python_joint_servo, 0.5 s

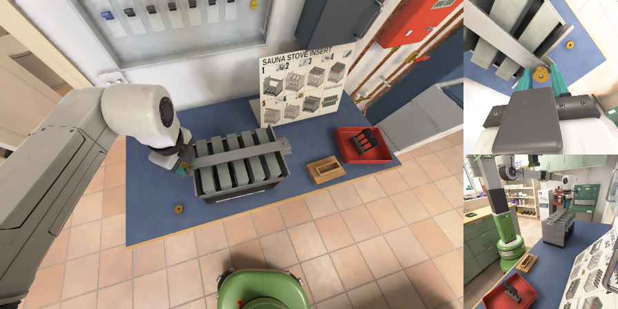R joints -95 86 100 97 -84 -81 110, 654 335 236, 0 0 -100, -93 38 0, 40. Torso joints 530. Camera 502 197 648, 41 1 -91, 3 -100 0
arm.servo_j([-1.666, 1.499, 1.745, 1.685, -1.474, -1.409, 1.922])
arm.gripper.move(0.040)
torso.move(0.530)

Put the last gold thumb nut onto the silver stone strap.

arm.servo_j([-1.681, 1.525, 1.714, 1.702, -1.503, -1.438, 1.889])
arm.gripper.move(0.042)
